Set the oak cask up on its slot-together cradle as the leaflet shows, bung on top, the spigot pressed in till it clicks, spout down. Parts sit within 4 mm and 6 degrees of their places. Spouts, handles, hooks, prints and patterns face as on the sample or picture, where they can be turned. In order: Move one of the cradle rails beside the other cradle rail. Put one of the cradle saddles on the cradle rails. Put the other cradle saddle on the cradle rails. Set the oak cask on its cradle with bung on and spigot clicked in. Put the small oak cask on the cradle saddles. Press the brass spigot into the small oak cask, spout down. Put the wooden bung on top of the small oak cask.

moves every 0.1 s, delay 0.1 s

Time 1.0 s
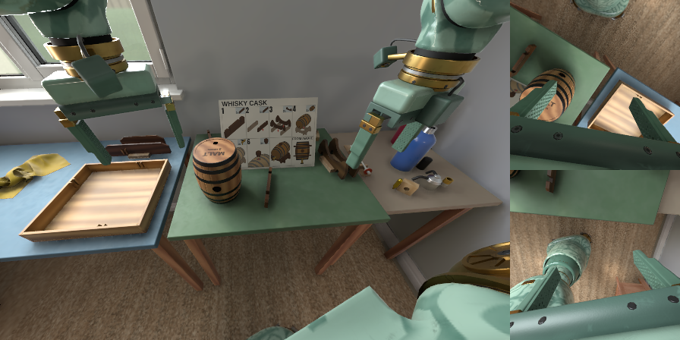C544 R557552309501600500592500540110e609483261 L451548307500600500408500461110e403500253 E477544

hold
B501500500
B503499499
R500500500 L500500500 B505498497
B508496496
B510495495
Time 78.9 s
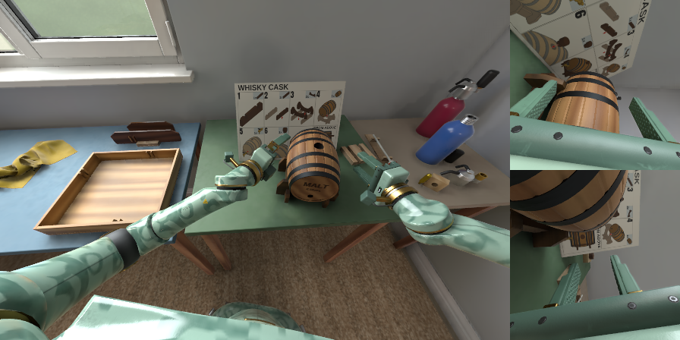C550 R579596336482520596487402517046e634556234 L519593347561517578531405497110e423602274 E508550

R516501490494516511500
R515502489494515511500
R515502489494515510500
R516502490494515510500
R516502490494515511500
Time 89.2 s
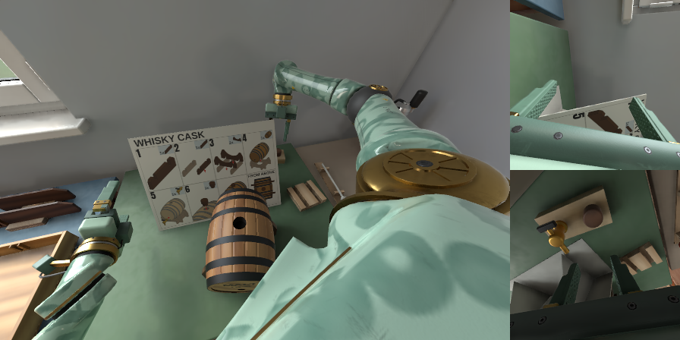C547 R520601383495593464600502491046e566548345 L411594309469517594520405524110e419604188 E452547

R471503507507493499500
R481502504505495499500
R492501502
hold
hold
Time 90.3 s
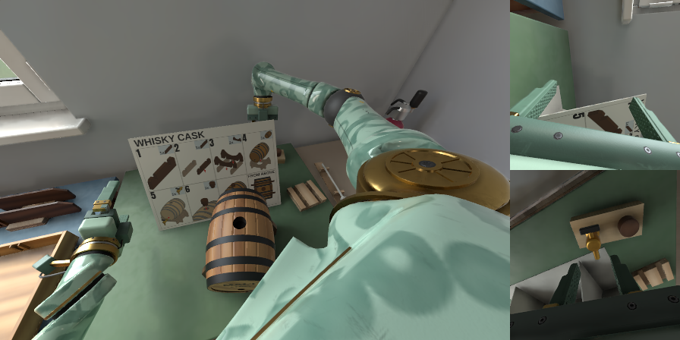C547 R507605387501597474600500503046e555551347 L411594309469517594520405524110e419604188 E452547

R502529500
R501528500501500499500
R500524499
R500521499
R501515500
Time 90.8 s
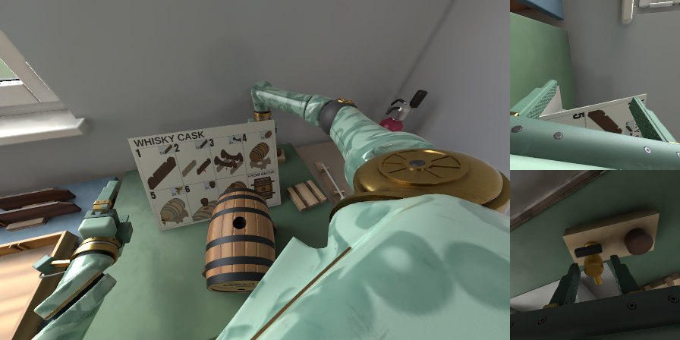C547 R507620386502597474600499503046e553556346 L411594309469517594520405524110e419604188 E452547

R501509500
R500503500
hold
hold
R500500500500500500460
R500500500500500500460
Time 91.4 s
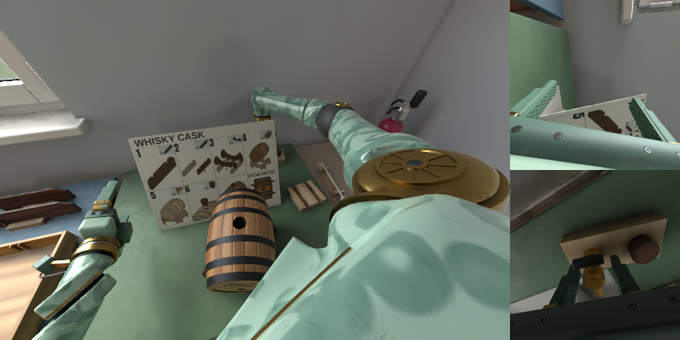C547 R507623387502597475600499503046e553558346 L411594309469517594520405524110e419604188 E452547

R500499499500500500460
R501499499500500500490
R500499500500500500490 L500499500500500500460
R500496500500500500490 L499497500498501502460
R500492499 L498494501496502504460
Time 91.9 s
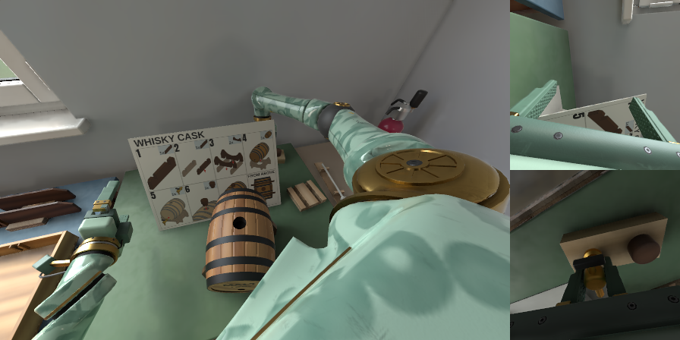C547 R507623387502597474600499503025e552558346 L411594309469517594520405524105e419604188 E452547

R501485499 L496489503494505507460
R500478499 L494486504491507509460
R499471500 L492483505489508511464
R499466499500499500500 L492483505489508512500
R497460498501499501500 L491482505489508512500
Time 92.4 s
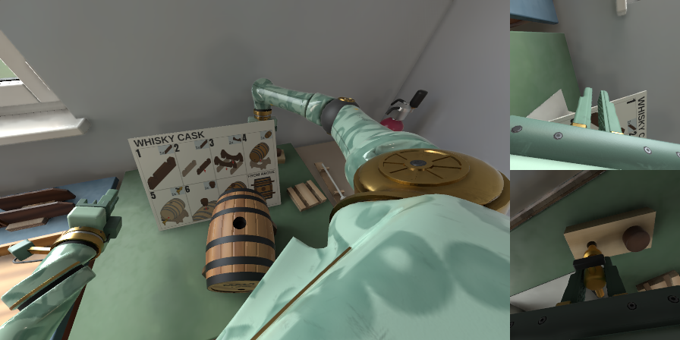C547 R507615386502597475600499503025e554555346 L409589311475525593535412533000e407594191 E452547

R494457497502499501500 L491482504488508512500
R492455497503500501500 L492482504488508512500
R492457497504500500500 L493484504489507511500
R494466498503500500500 L494488503492506508500
R496477498502499500500 L496492501495504505500
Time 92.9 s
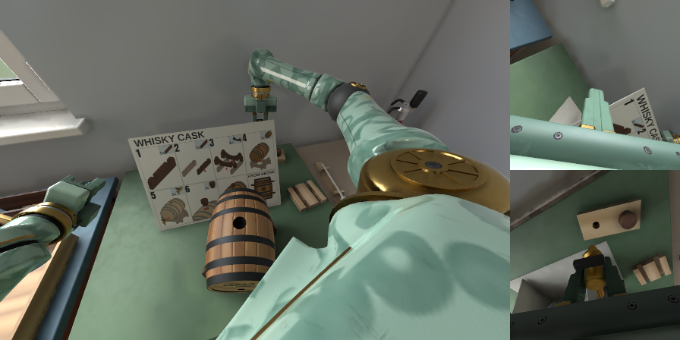C547 R504593386501598479600500504025e556546347 L404580314480539590557430543000e395576197 E452547

R498490499 L498496500
L500498500499501501500
hold
R500499499 L501499500500500500500
hold
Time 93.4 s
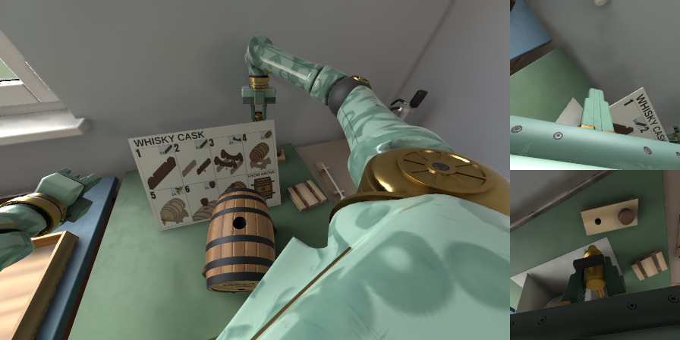C547 R503588385501598481600500505025e556544348 L403578314482543589562435544000e393571198 E452547

hold
L500500499 B494500496
B483501490
B469503483
B458504477
B448504472
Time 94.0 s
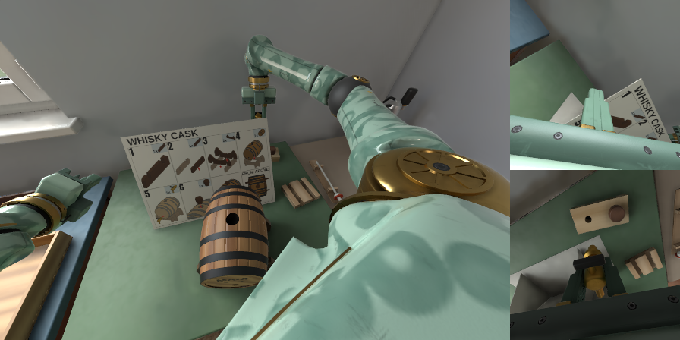C547 R503588385501598481600500505025e556544347 L404578314482543589562435544000e393571197 E452547

B441505468
B437506465
B434507463
B434506464
B437506466
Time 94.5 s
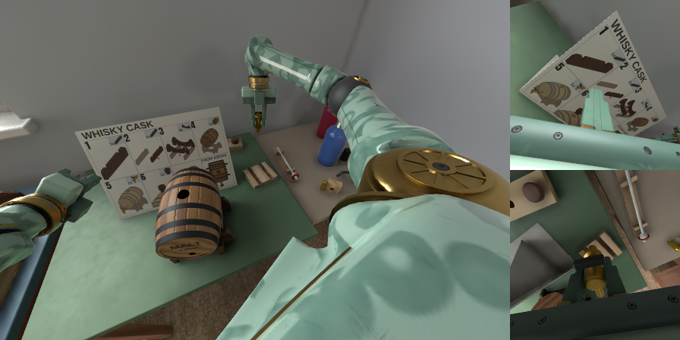C547 R503588385501598481600500505025e556544348 L403578314482542589562435544000e392571198 E452547

B443505468
B451504472
B460503478
B472502485
B485501492
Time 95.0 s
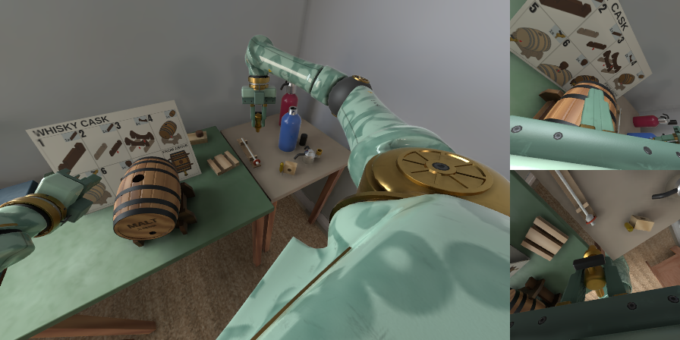C547 R503587385501598481600500505025e555544348 L403578314482542589562435544000e392571198 E452547

hold
hold
hold
hold
hold
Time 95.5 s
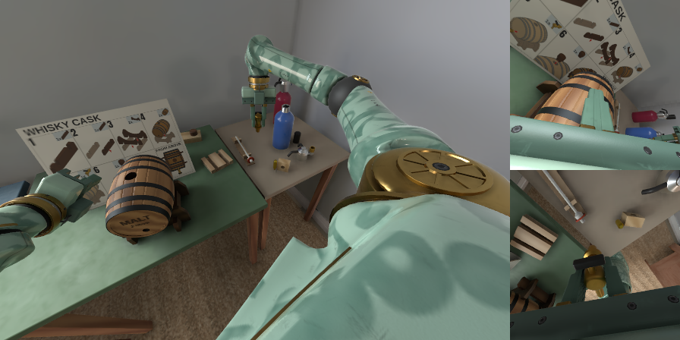C547 R503588385501598481600500505025e556544348 L403578314482543589562435544000e393571198 E452547

hold
hold
R497502494502500501500 L502498505499501502500
R493505487506499502500 L503497513497502504500
R488510476510499503500 L506496525494504507500
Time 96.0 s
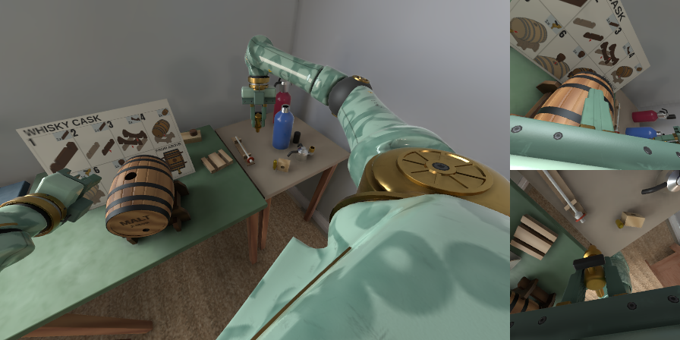C547 R502588384501598482600500505025e556544348 L404578315482543589563436544000e393571199 E452547

R483515467514499504500 L507495533491506509500
R479518462516499504500 L509493538489507511500
R477518459517498505500 L508493538489508511500
R477518458517498505500 L507495533489508511500
R477518458518498505500 L505498525489508512500
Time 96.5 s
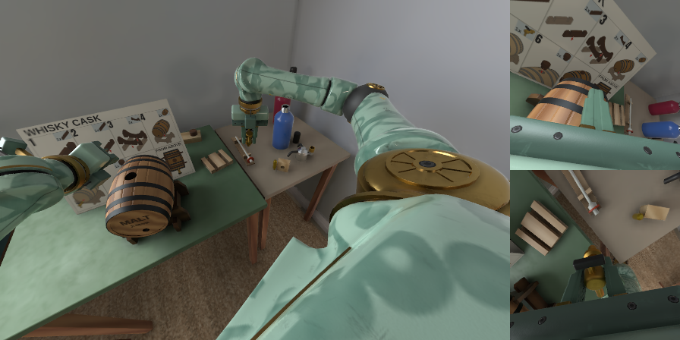C547 R493596368494600507600505508025e566547345 L407576332484553583577454545000e396559218 E452547

R477518458518498505500 L504500517489508512500
R477518458517498505500 L503502512489507512500
R477518459517498505500 L503503509489507512500
R477518459518498505500 L503502509489508512500
R477516458518498505500 L502502509489508511500
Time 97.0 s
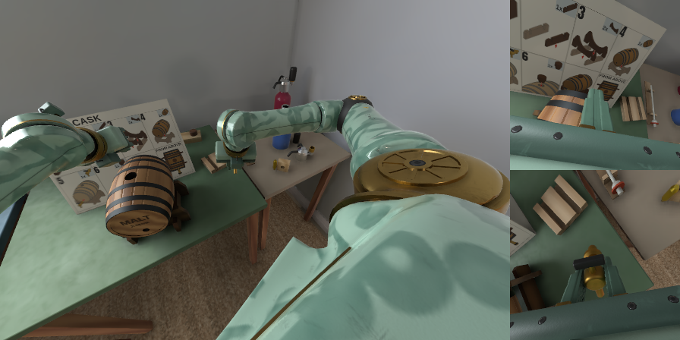C547 R481606347485591538598510514025e559555345 L409576342482566573590480540000e403549231 E452547

R478514459517499504500 L502502509490507510500
R481509467513499503500 L501501505493504507500
R484504474510498502500e474546480 L501500502497502504500
R488503479507498502500e491569462 L500499501499501502500
R491504482507500502500e497574450 L501500501499501502500
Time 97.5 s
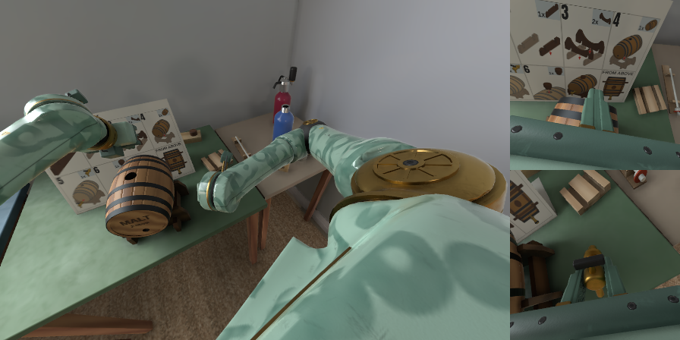C547 R470612328477577560597513521025e539573341 L410578345479573565595499532000e409545238 E452547

R488502482507499502500e496569440
R489501482507499501500e498566425 L501499500499500501500
R492502483507501500500e497548435
R494502483508501500500e493524459
R491502483508500500500e489511477
